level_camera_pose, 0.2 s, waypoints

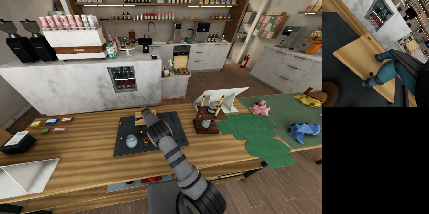R -126 700 620, 0 100 0, -15 0 99, 64, tips 13 3 105, 19 79 106, 7 79 106. Base. Head -9 41. Camera 1571, 0 66 75, 100 0 0
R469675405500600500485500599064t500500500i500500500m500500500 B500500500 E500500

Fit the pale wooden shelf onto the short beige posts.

R478662404500600500486500599048t501515500i501494501m499492500 E501500
